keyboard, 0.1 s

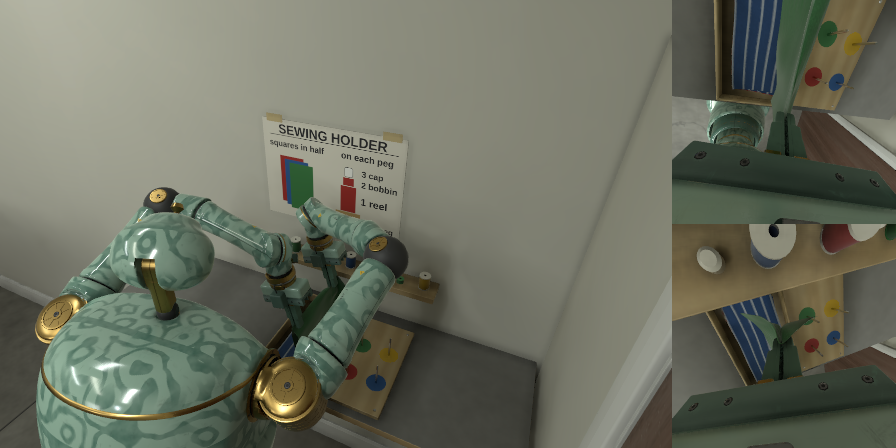R -7 766 914, 23 97 -11, 87 -25 -42, 2. L -92 764 760, 23 97 -10, 88 -25 -41, 2. Base. Camera 1749, 0 53 85, 100 -1 0

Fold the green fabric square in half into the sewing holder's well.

R> d3 f5 s2 k1 l1 x1 L> d2 f5 s2 k1 l1 x1
